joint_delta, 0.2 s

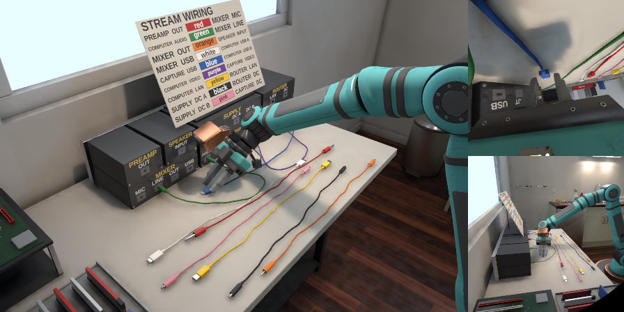R joints 6 18 105 57 65 -113, 809 86 23, 16 75 -64, -98 22 0, 32. Camera 201 656 677, 56 -62 -56, -74 -67 0

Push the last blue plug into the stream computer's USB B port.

R500504503502497493500
